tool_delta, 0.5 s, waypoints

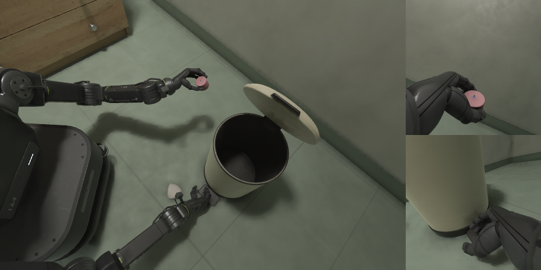R 62 880 151, 7 62 78, 98 8 -16, 30, tips 13 18 104, 17 61 105, 3 61 105, -11 60 102, -21 62 92. L 48 602 503, 96 25 -14, -22 35 -91, 36, tips 13 -14 104, 18 -62 106, 3 -63 105, -11 -61 102, -23 -58 92. Camera 925, 7 90 42, 100 -8 0

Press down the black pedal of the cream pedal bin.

R492499507501500501501t500500500i500500500m500500500r499507501l490506500 L639546488488524521485t500484497i500507499m500505499r500503500l500500500
